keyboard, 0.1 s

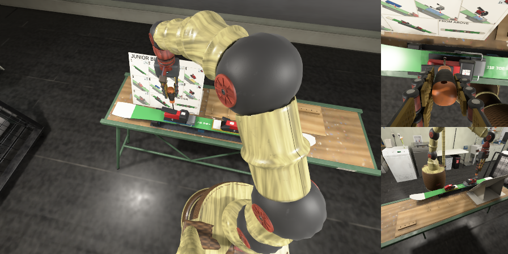R -89 615 498, 0 100 -2, 100 0 -7, 31. Base. Camera 867, 0 89 46, 100 0 0

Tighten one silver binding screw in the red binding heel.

> a1 s1 q13 x9
